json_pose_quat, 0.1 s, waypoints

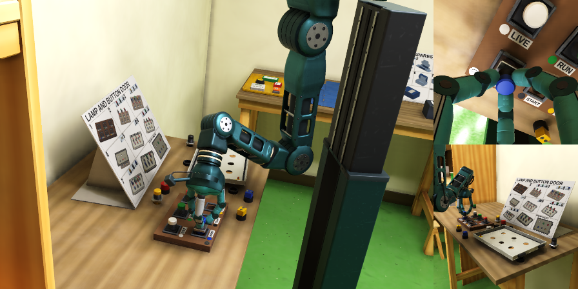R 298 139 64, 1 0 -100, -26 -97 0, 16, tips 0 -17 152, 14 8 152, -14 8 152. Base. Camera 363 1057 696, -8 -91 -42, -99 5 9
{"arm": {"position": [0.298, 0.139, 0.064], "rotation": [0.001, -0.991, 0.130, -0.007], "gripper": 0.016, "thumb": [0.000, -0.017, 0.152], "index": [0.014, 0.008, 0.152], "middle": [-0.014, 0.008, 0.152]}, "base": [0.000, 0.000, 0.000]}

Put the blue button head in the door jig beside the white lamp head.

{"arm": {"position": [0.298, 0.138, 0.051], "gripper": 0.001, "thumb": [0.000, -0.004, 0.146], "index": [-0.002, 0.003, 0.144], "middle": [-0.002, 0.005, 0.147]}}
